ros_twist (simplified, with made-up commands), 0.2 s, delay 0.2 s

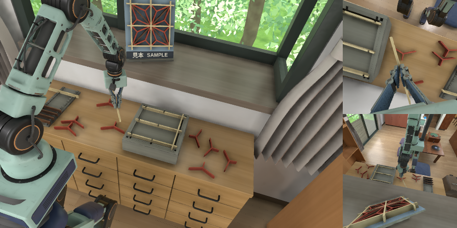R 508 -57 148, -1 0 -100, -55 83 0, 5. Base. Camera -269 -451 934, 71 11 -69, 26 -96 12

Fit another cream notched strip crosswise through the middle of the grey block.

twist: {linear: {x: -0.037, y: -0.233, z: 0.028}, angular: {x: -0.02, y: -0.01, z: -0.62}}
gripper: {position: 0.000}
cmd_vel: {linear: {x: 0.000, y: 0.000}, angular: {z: 0.00}}
